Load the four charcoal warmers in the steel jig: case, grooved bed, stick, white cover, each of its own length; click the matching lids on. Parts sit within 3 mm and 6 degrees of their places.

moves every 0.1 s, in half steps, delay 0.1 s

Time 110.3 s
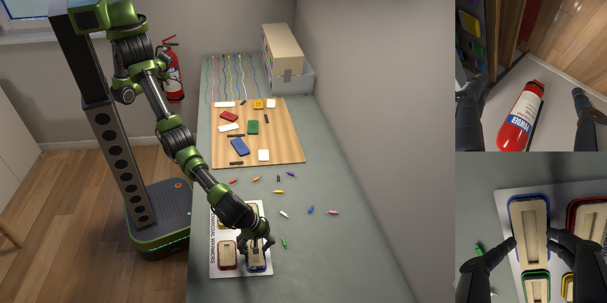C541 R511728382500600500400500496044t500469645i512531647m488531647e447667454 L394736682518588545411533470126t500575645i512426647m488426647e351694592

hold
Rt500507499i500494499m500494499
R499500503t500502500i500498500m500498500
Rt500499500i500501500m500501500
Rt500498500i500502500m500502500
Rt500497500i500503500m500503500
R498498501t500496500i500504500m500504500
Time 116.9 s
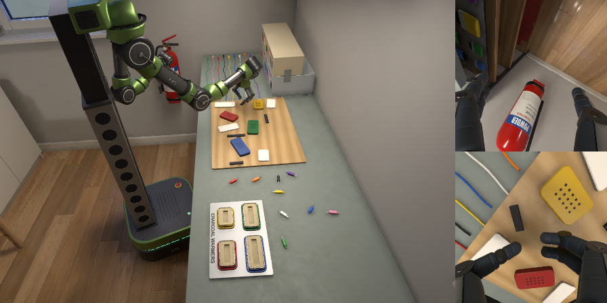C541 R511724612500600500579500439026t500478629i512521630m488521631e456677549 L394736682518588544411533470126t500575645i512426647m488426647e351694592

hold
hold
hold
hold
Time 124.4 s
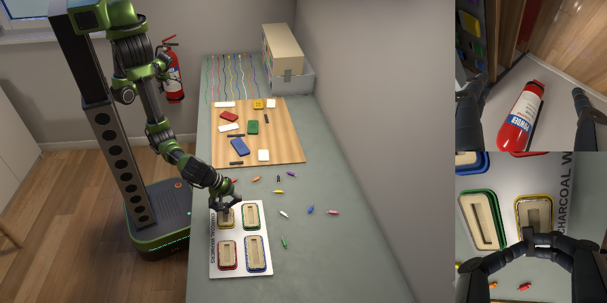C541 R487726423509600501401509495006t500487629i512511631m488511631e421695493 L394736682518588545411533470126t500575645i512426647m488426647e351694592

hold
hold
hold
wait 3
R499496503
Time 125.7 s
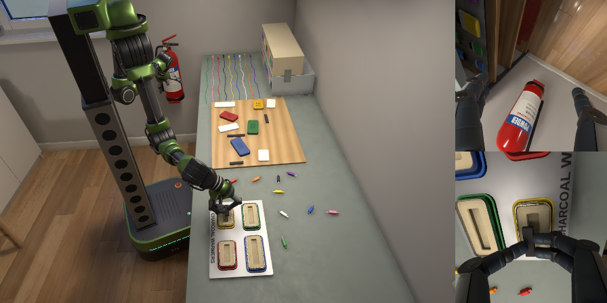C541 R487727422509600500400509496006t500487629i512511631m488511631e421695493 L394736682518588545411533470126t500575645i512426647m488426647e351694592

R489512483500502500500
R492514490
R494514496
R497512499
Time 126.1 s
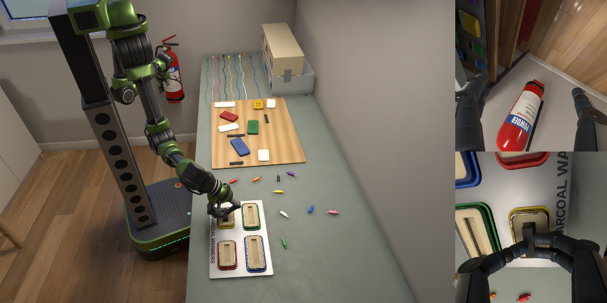C541 R485730420509600500400509497006t500487629i512511631m488511631e421695492 L394736682518588545411533470126t500575645i512426647m488426647e351694592

R498510501
hold
R498502501
Rt500520485m500484490
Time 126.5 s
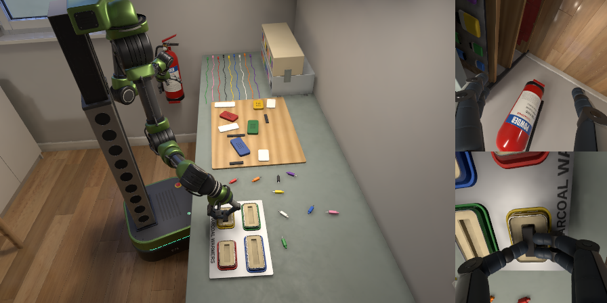C541 R485731420509600500400509497006t500487629i512511631m488511631e421695492 L394736682518588545411533470126t500575645i512426647m488426647e351694592

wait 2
Rt500511493i500492495m500491495
Rt500500499i500499500m500499500
Rt500498500i500501500m500501500
Rt500497500i500503500m500503500
Rt500496500i500505500m500505500
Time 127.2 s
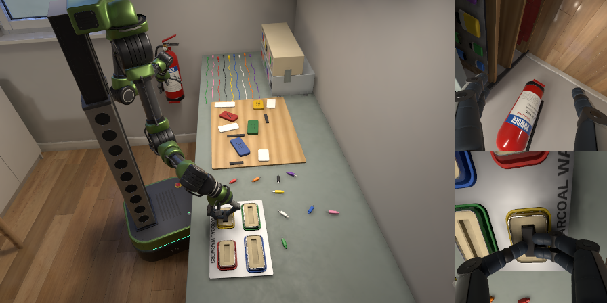C541 R485731419509600500400509497007t500486629i512511631m488511631e421695492 L394736682518588545411533470126t500575645i512426647m488426647e351694592

Ri500506500m500506500
Rt500498500i500504500m500504500
hold
R498496501m500502500
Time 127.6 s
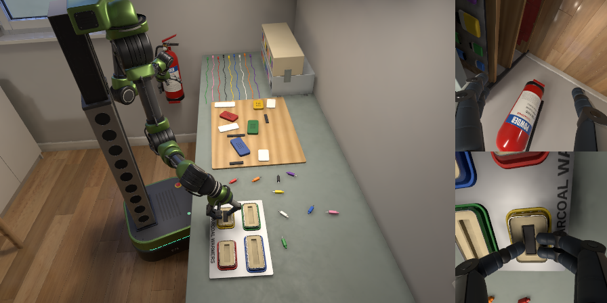C541 R485731420509600500400509497016t500483629i512516630m488516630e421695492 L394736682518588545411533470126t500575645i512426647m488426647e351694592

R498494501
R500480500496496501500
R502460499489490504500
R506440498476472509500
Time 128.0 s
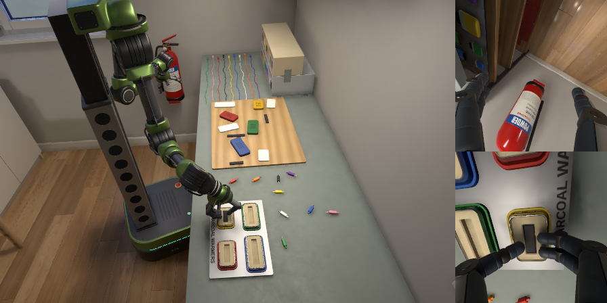C541 R485729419508600498400508495017t500483629i512517630m488518631e421695492 L394736682518588545411533470126t500575645i512426647m488426647e351694592

R511424494459450515500m500499500
R518418496442424523500
R528422501432404531500
R538436510429390534500
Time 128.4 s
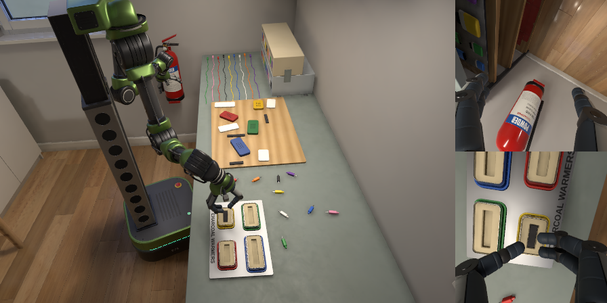C541 R487718418503597477406495467017t500483629i512517630m488517630e423694491 L394736682518588545411533470126t500575645i512426647m488426647e351694592

R548454521432382535500
R557472533435376536500
R565486544438372535500
R571494560440370534500
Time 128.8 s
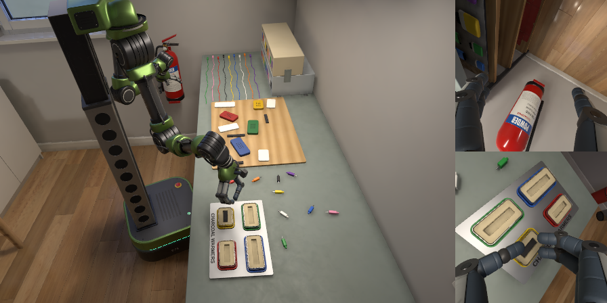C541 R495711420511583445448458426017t500483629i512517630m488517630e426694493 L394736682518588545411533470126t500575645i512426647m488426647e351694592

R575498573441368532500
R578502587443368531500
R578502597447368530500
R574500609448366532500
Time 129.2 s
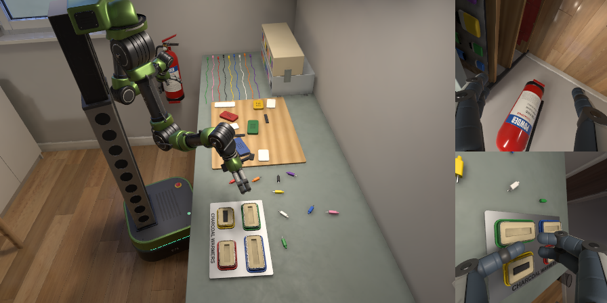C541 R508711431541568439514429430017t500483629i512517630m488517630e426696500 L394736682518588545411533470126t500575645i512426647m488426647e351694592

R568498618450366531500
R558496626451366535500
R545496630452366537500
R529494632454366542500
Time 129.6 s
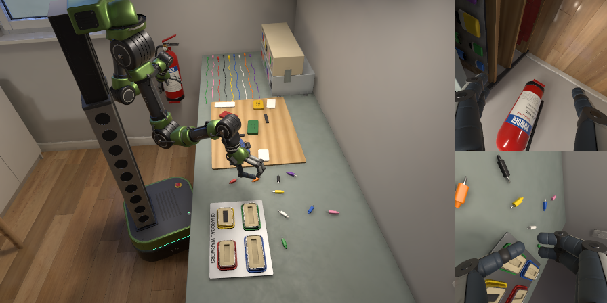C541 R520710450567564462562424482017t500483629i512517630m488517630e424696505 L394736682518588545411533470126t500575645i512426647m488426647e351694592

R510494633455368546500
R491496629455370552500
R470502622457372556500
R448518610456374561500
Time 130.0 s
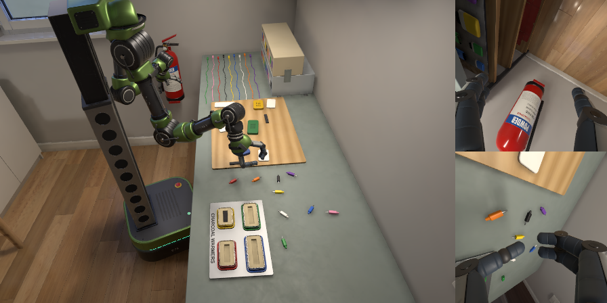C541 R522710472565576495568446550017t500483629i512517630m488517630e424697508 L394736682518588545411533470126t500575645i512426647m488426647e351694592

R428540596458376566500
R416560579461384567500
R410572562463394569500
R416564543469412560500
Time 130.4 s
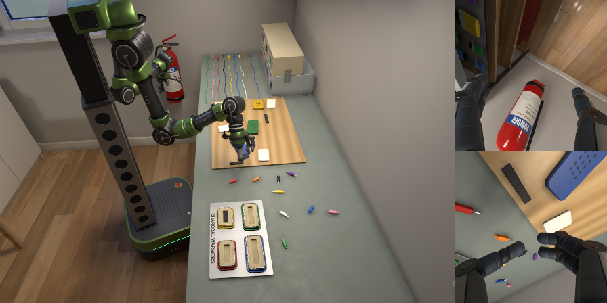C541 R511717488532594508530482594017t500483629i512517630m488517630e422697511 L394736682518588545411533470126t500575645i512426647m488426647e351694592

R427544528474430552500
R446524515481454537500
R469510507489474521500
hold
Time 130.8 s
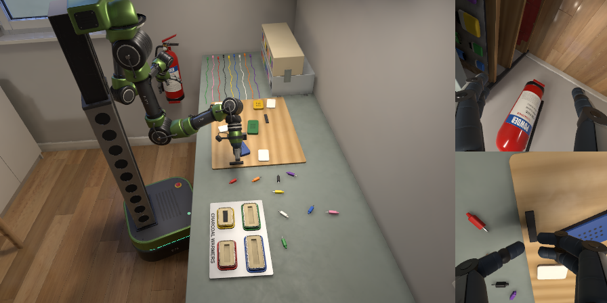C541 R499724493502600500494500600017t500483629i512517630m488517630e416698513 L394736682518588545411533470126t500575645i512426647m488426647e351694592

hold
hold
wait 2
R499518503t500495500i500504500m500504500
R499538503502500499500
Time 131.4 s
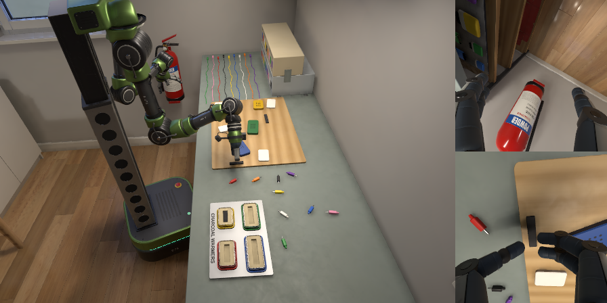C541 R498725493500600499493501600017t500483629i512517630m488517630e415698513 L394736682518588545411533470126t500575645i512426647m488426647e351694592

R497548503
R498546501m500502500
R498536501500500500500
R500524500
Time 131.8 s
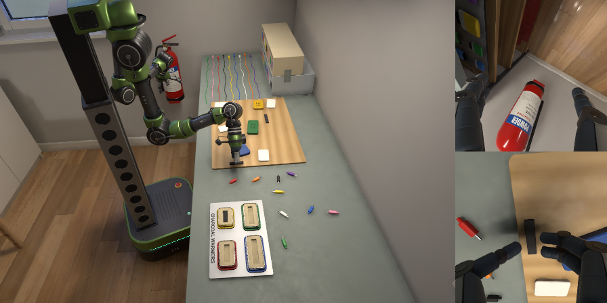C541 R498732493500600500493500600026t500478629i512521631m488521631e413698513 L394736682518588545411533470126t500575645i512426647m488426647e351694592

R498514501
hold
hold
hold
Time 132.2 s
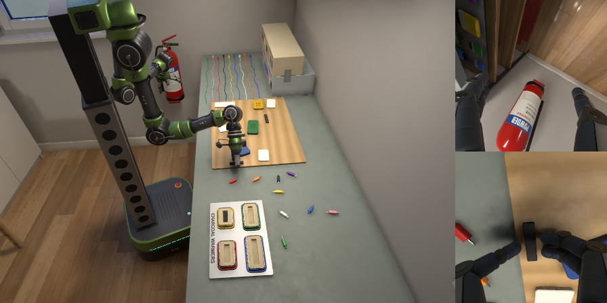C541 R498735493500600500493500600026t500478629i512521631m488521631e413698513 L394736682518588545411533470126t500575645i512426647m488426647e351694592

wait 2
Rt500504500i500496500m500496500
Rt500505500i500495500m500495500
Ri500495500m500495500
Rt500505500i500495500m500495500
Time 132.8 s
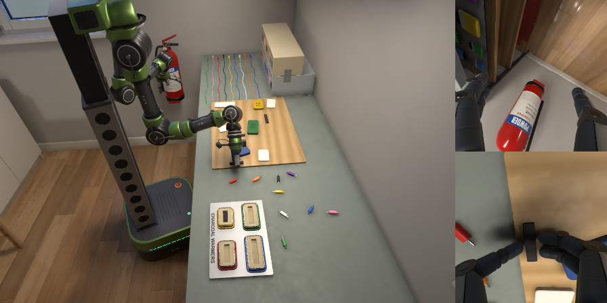C541 R498735493500600500493500600019t500481629i512517631m488518631e413698513 L394736682518588545411533470126t500575645i512426647m488426647e351694592

Rt500505500i500495500m500495500
Rt500505500i500495500m500495500
Rt500502500i500495500m500495500
Rt500503498i500497498m500497498
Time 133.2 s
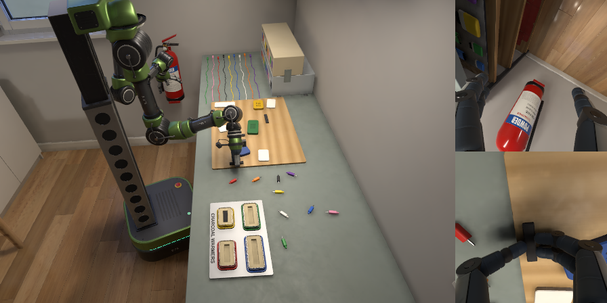C541 R498734493500600500493500600009t500486630i512512631m488512631e413698513 L394736682518588545411533470126t500575645i512426647m488426647e351694592

hold
Rt500504499i500498499m500498499
hold
R497500499
R497498499
R497494499
R498490501
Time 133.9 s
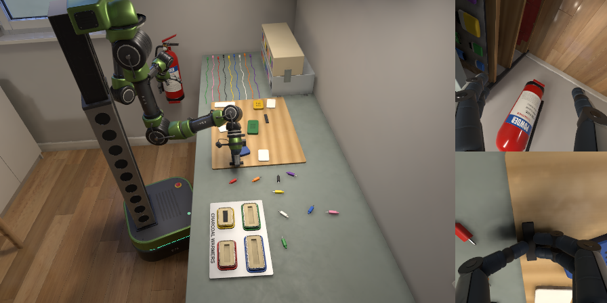C541 R498734493500600500493500600007t500488629i512512631m488512631e413698513 L394736682518588545411533470126t500575645i512426647m488426647e351694592

R500484500
R500474500t500503498i500496498m500496498
R504462499503504497500t500504498i500495498
R511448496505510492500
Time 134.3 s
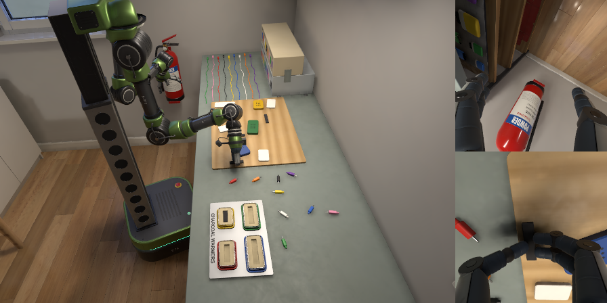C541 R498731493500600500493500600007t500488629i512511631m488511631e413698513 L394736682518588545411533470126t500575645i512426647m488426647e351694592

R532430488510526481500t500506497m500495498
R555416480516544469500t500506496i500495497
R580420462525566453500t500507496i500494497m500495497
R597430446533586439500
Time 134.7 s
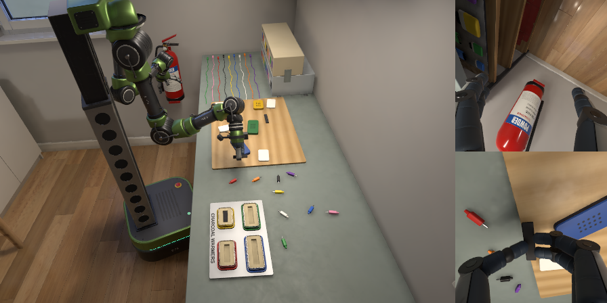C541 R504721492512599505508494599006t500488629i512511631m488511631e418697512 L394736682518588545411533470126t500575645i512426647m488426647e351694592

R600448423537602433500t500508495i500493496m500494496
R596462406539612433500
R579476389541618438500
R563484375544622446500t500510494i500492496m500493496
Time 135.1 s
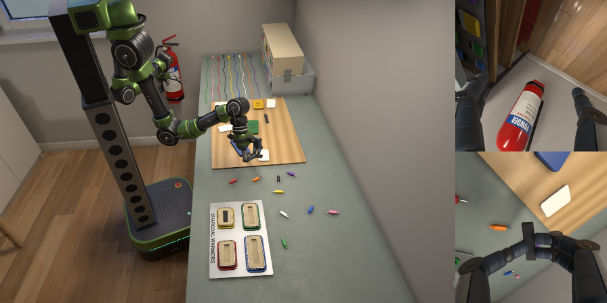C541 R521712480550586507552464578006t500488629i512511631m488511630e427696509 L394736682518588545411533470126t500575645i512426647m488426647e351694592

R541492362544624452500
R523498353545626460500
R502500346545628465500t500511493i500491495m500491496
R485500342546628468500
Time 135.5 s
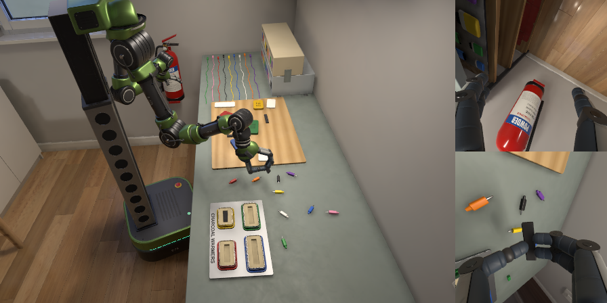C541 R529711454568570480573432511006t500488629i512511631m488511631e433694501 L394736682518588545411533470126t500575645i512426647m488426647e351694592

R466500342545630471500t500512492i500490495m500491495
R454498344545630473500
R441498349546630475500t500513491i500489494m500490494
R434496354546630475500
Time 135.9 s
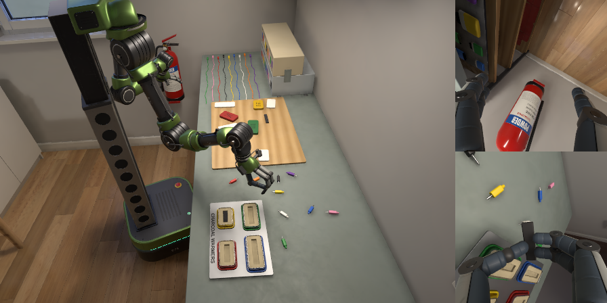C541 R525711431557569455551427454006t500488629i512511631m488511631e436692495 L394736682518588545411533470126t500575645i512426647m488426647e351694592

R426496361549628476500t500514490m500489493
R421496371549628478500i500488493
R418496381551628477500
R418498391553628476500t500515489i500487492m500488493
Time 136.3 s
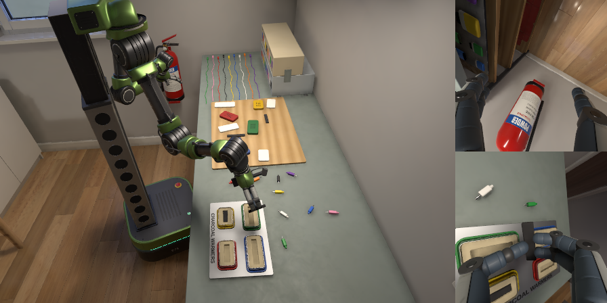C541 R512711406525579444486445417006t500488629i512511631m488511631e439687481 L394736682518588545411533470126t500575645i512426647m488426647e351694592

R420504403554626474500
R423510415556624471500t500516488m500487492
R425520429559622468500
R429530440562620467500t500517487i500486491m500486492
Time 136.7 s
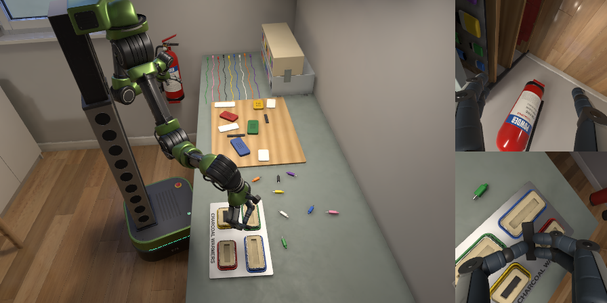C541 R500713393505591458432472432006t500488629i512511631m488511631e439684473 L394736682518588545411533470126t500575645i512426647m488426647e351694592

R437544455563610469500
R445556465560596472500
R458562479549572478500t500518486i500485491m500485491
R472560487535550485500
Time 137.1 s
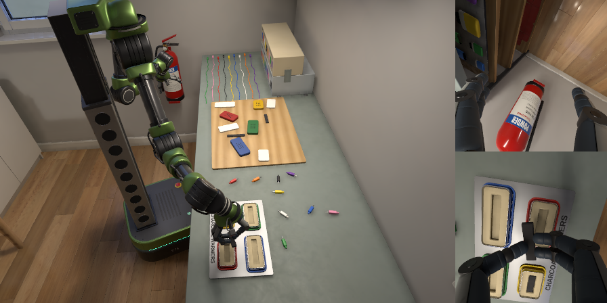C541 R491721386504599489402502479006t500488629i512511631m488511631e434681465 L394736682518588545411533470126t500575645i512426647m488426647e351694592

R483540495520528491500t500519485i500484490
R491522499
Rt500520484m500484490
hold
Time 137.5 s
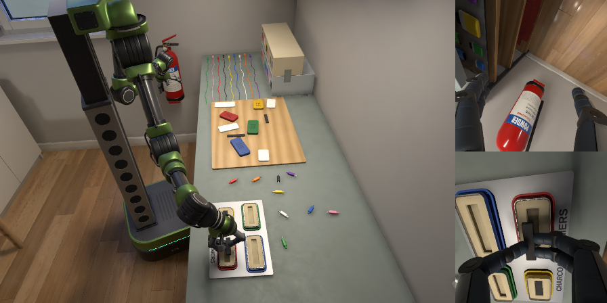C541 R488727385509600500400509496006t500488629i512511631m488511631e431680463 L394736682518588545411533470126t500575645i512426647m488426647e351694592

R499498503500500500500
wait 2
R495500491
R492502484
R490506478500502500500
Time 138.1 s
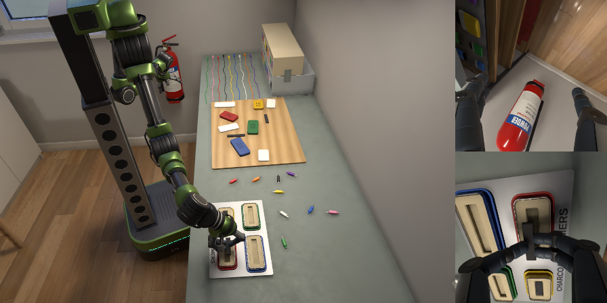C541 R488728385509600501400509496006t500488629i512511631m488511631e431680463 L394736682518588545411533470126t500575645i512426647m488426647e351694592

R491510482
R493514488
R496514495
R497512499
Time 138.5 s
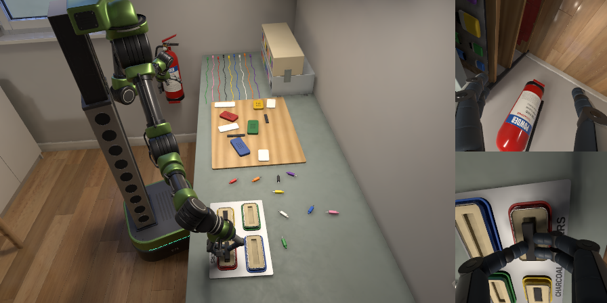C541 R487729382509600501400509497006t500488629i512511631m488511631e431679460 L394736682518588545411533470126t500575645i512426647m488426647e351694592

R498508501
hold
hold
hold
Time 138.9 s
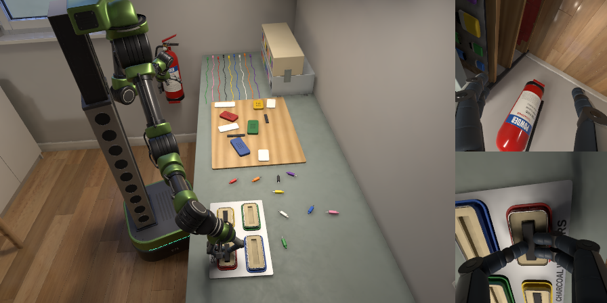C541 R487731381509600501400509497006t500488629i512511631m488511631e431679460 L394736682518588545411533470126t500575645i512426647m488426647e351694592

hold
Rt500511493i500491495m500491495
Rt500500501i500499500m500499500
Rt500498500i500501500m500501500
Rt500497500i500503500m500503500
Rt500495500i500506500m500505500
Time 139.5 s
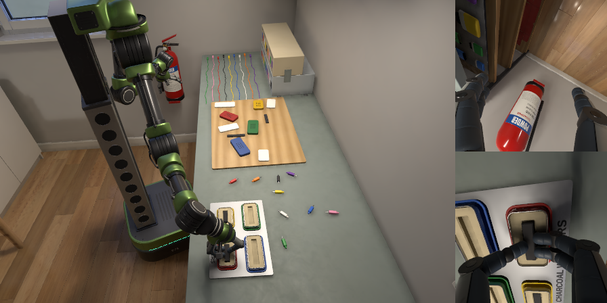C541 R487731381509600501400509497007t500487630i512511631m488511631e431679460 L394736682518588545411533470126t500575645i512426647m488426647e351694592

Rt500496500m500505500
hold
Ri500502500
hold
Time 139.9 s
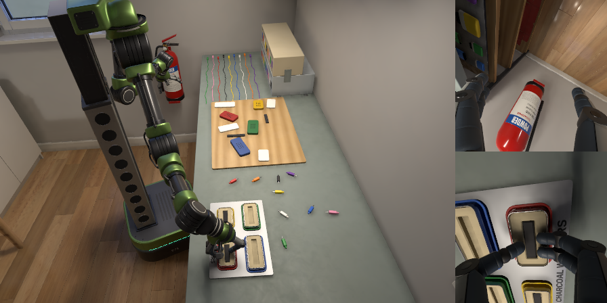C541 R487731381509600501400509497017t500482630i512516631m488516631e431679460 L394736682518588545411533470126t500575645i512426647m488426647e351694592

R498494501
R501480502498498501500i500501500
R507460502494494502500
R527438505482478502500
R556420507466458506500
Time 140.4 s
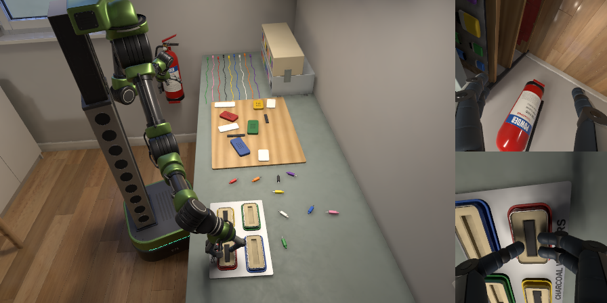C541 R487729381508600500400508496018t500482630i512517631m488517631e431679460 L394736682518588545411533470126t500575645i512426647m488426647e351694592

R590418519450432508500
R623426534436406512500
R645442554430390513500
R654456572430382513500
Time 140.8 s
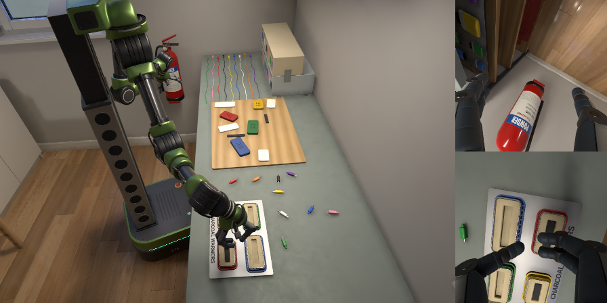C541 R499717383508597479407500464018t500482630i512517631m488517631e437678462 L394736682518588545411533470126t500575645i512426647m488426647e351694592

R652466592436380511500
R647474606443382508500
R637480619450384508500
R625486629455388506500
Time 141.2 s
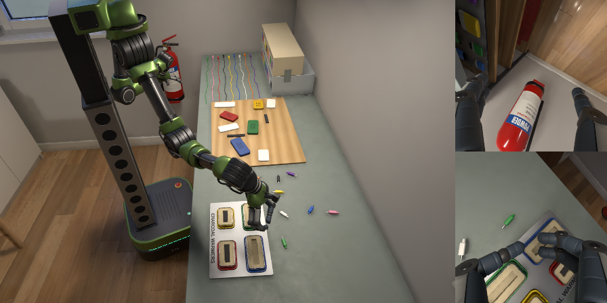C541 R524711395525585454448472420018t500482630i512517631m488517631e446679470 L394736682518588545411533470126t500575645i512426647m488426647e351694592

R614492637459390504500
R604494647463392503500
R594498653467396502500
R585498658469398503500
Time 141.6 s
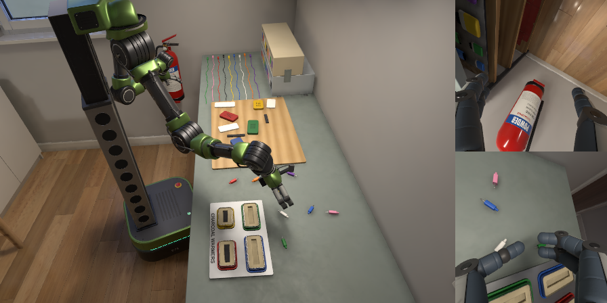C541 R545709416550575458503450413018t500482630i512517631m488517631e452679477 L394736682518588545411533470126t500575645i512426647m488426647e351694592

R574500664470398500500
R565500668472400499500
R556502671473400497500
R546502675475400496500
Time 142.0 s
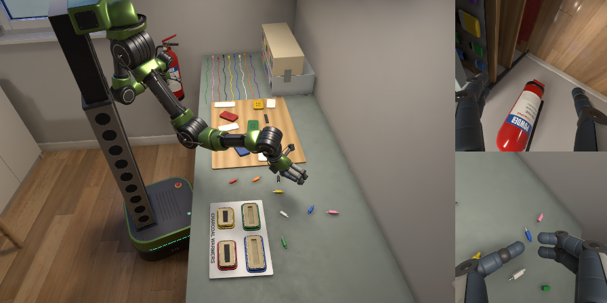C541 R559709446570570483551436442018t500482630i512517631m488517631e457680487 L394736682518588545411533470126t500575645i512426647m488426647e351694592

R536504676476400494500
R529504679476400492500
R520504680474400488500
R512502681474398486500
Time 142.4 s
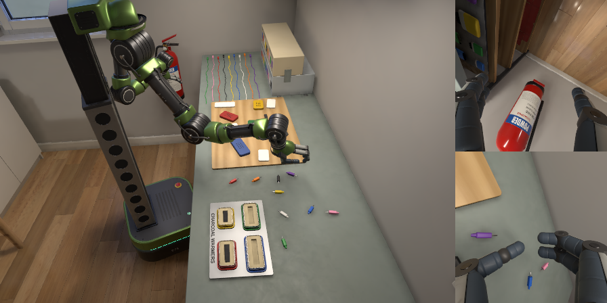C541 R566710475573567514568428486018t500482630i512517631m488517631e459681495 L394736682518588545411533470126t500575645i512426647m488426647e351694592

R503502680473396484500
R495500680470394483500
R489498681469390479500
R481498681466386476500
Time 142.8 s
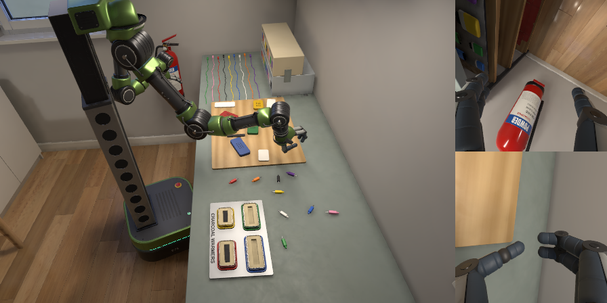C541 R567711501564566540559425529018t500482630i512517631m488517631e460682502 L394736682518588545411533470126t500575645i512426647m488426647e351694592

R472496680462382471500
R462496677459376468500
R454496672454372466500
R449496663451368465500
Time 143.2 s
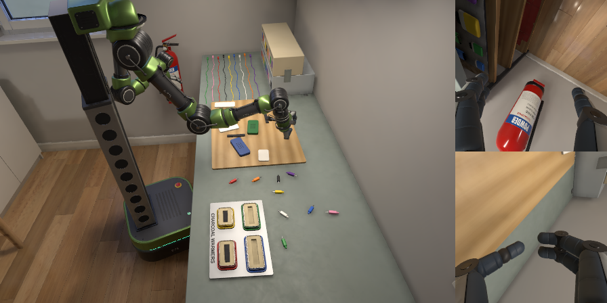C541 R562711534536570562507432573018t500482630i512517631m488517631e460683514 L394736682518588545411533470126t500575645i512426647m488426647e351694592

R444500652447368464500
R442504638442368464500
R441524624438370463500
R440550611434370464500
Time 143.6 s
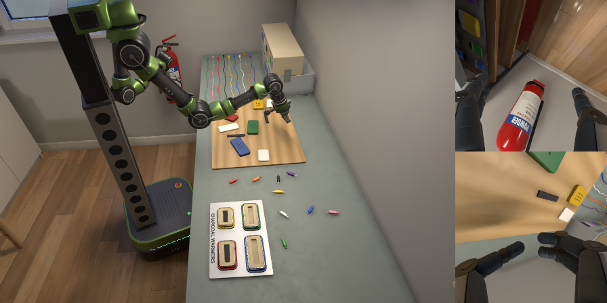C541 R554711556510581557448455572018t500482630i512517631m488517631e459683522 L394736682518588545411533470126t500575645i512426647m488426647e351694592

R443568595433378467500
R446566579433388473500
R453552559441406477500
R463530543451426482500
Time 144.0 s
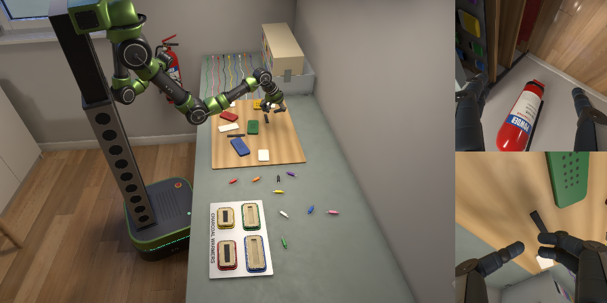C541 R544722573496598520403492523018t500482630i512517631m488517631e451686533 L394736682518588545411533470126t500575645i512426647m488426647e351694592

R473514527466448489500
R484504514481470494500
hold
R496500499497496499500
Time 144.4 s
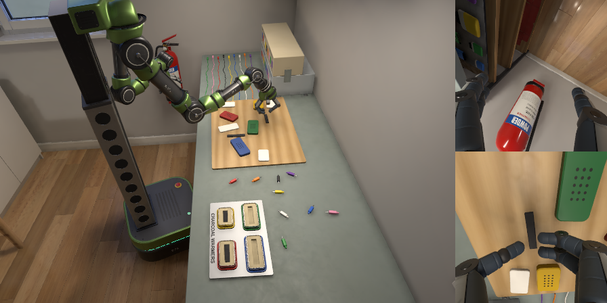C541 R540724577500600501400500496018t500482630i512517631m488517631e449686535 L394736682518588545411533470126t500575645i512426647m488426647e351694592

R497500499
hold
R499502498t500496500i500503500m500504500
R499518498
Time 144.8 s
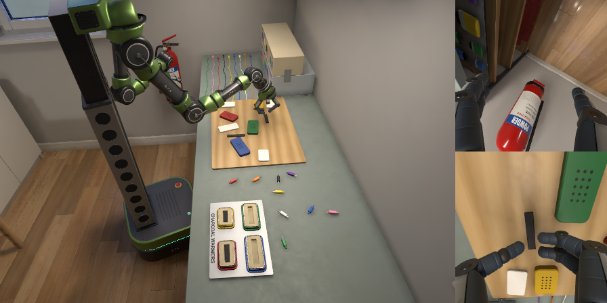C541 R540725577500600500400500494018t500482630i512518631m488517631e448686535 L394736682518588545411533470126t500575645i512426647m488426647e351694592

R501538497500502500500i500503500
R499548498m500502500
R499546498
R497536499
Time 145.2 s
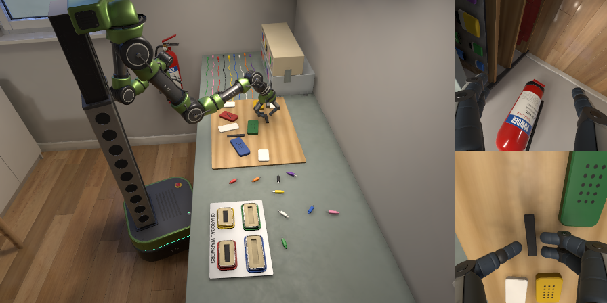C541 R540730577500600500400500495025t500478630i512521631m488521631e448687535 L394736682518588545411533470126t500575645i512426647m488426647e351694592

R497524499
hold
hold
R499502498
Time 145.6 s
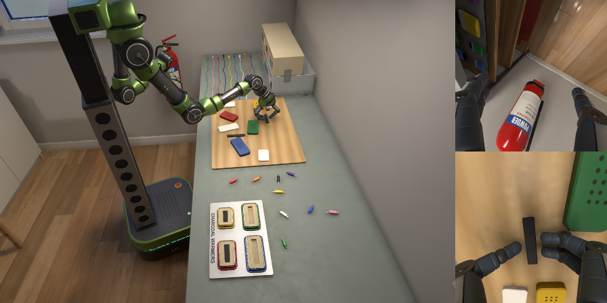C541 R540734577500600500400500495026t500478630i512521631m488521631e447687534 L394736682518588545411533470126t500575645i512426647m488426647e351694592

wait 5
R497498499
hold
hold
Rt500505500i500495500m500495500
